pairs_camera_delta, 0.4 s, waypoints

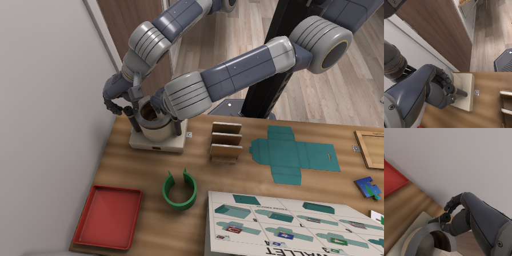R -196 -56 581, 3 51 86, -100 2 2, 31, tips 15 24 125, 23 70 126, 7 70 126, -10 40 63, -22 39 58. L -48 -43 569, 2 50 87, 51 74 -44, 30, tips 15 -24 124, 21 -70 125, 4 -69 125, -13 -70 121, -28 -72 109. Base. Camera 640, -2 -50 -86

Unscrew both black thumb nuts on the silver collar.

R: position x=+1 y=+0 z=+0 rotation rx=+0.3 ry=+0.1 rz=+0.3 grip=-1 thumb thumb_x=+0 thumb_y=+0 thumb_z=+0 index index_x=+0 index_y=+0 index_z=+0 middle middle_x=+0 middle_y=+0 middle_z=+0 ring ring_x=+0 ring_y=+0 ring_z=+2 little little_x=+1 little_y=+0 little_z=+1 | L: position x=+1 y=-1 z=+0 rotation rx=+0.1 ry=+0.2 rz=+0.3 grip=+1 thumb thumb_x=+0 thumb_y=+0 thumb_z=+0 index index_x=+0 index_y=+1 index_z=+0 middle middle_x=+0 middle_y=+0 middle_z=+0 ring ring_x=+0 ring_y=+0 ring_z=+0 little little_x=+0 little_y=+0 little_z=+0 | base forward=+0 left=+0 turn_left=+0.0
